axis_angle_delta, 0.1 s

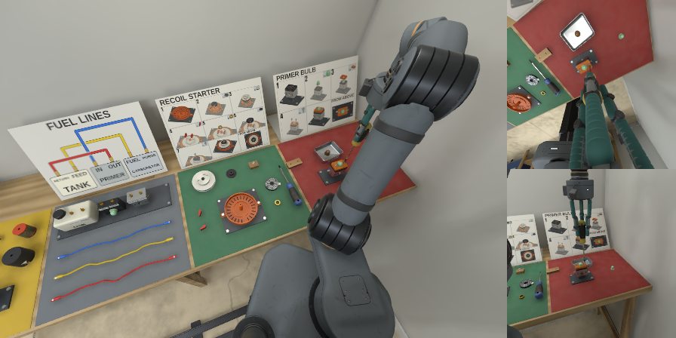R 572 2 248, 0 1 -100, 80 -60 -1, 32. Camera 6 191 772, 51 18 -84, 33 -94 0

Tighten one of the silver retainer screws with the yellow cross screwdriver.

position: -0.2 0.0 0.0; rotation: 0.00 0.00 1.00 30.0; gripper: 1.5
